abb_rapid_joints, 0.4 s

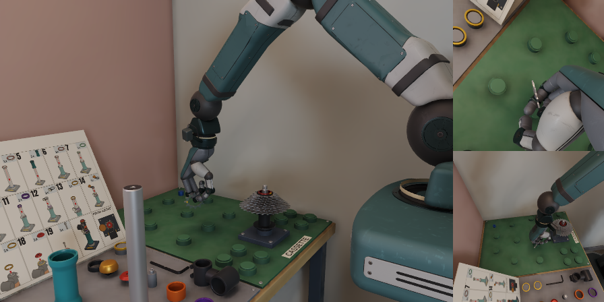R joints 6 38 99 36 0, 562 -35 98, -50 5 -87, 86 -8 -50, 0, tips 18 36 107, 19 54 109, 6 43 74. Torso joints 646. Base. Camera 4 632 405, 58 -79 -20, -81 -59 -1
MoveAbsJ [5.7,38.0,98.8,36.3,-0.2], vmax, fine, tool0;
g_MoveTo 0.0;
Set_thumb [17.7,35.6,106.7];
Set_index [18.7,54.5,108.6];
Set_middle [6.1,43.4,74.1];
Set_torso [645.9];
Set_base [0.0,0.0,0.0];

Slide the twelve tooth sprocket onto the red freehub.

MoveAbsJ [5.9,44.5,89.7,38.4,-0.1], vmax, fine, tool0;
g_MoveTo 0.1;
Set_thumb [17.7,40.3,106.4];
Set_index [18.9,51.2,107.7];
Set_middle [5.7,43.5,73.8];
